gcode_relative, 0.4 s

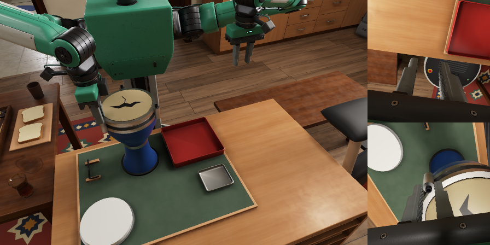R 539 -119 297, 0 1 -100, -100 6 0, 17. L 422 350 334, 0 1 -100, 7 -100 -1, 32. Base. Camera 1113 7 753, -72 14 -68, 23 97 -4

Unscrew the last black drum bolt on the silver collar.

T1 G91 G1 X-0.5 Y-0.5 Z-0.1 A0.3 B-0.1 C31.6 S0.3
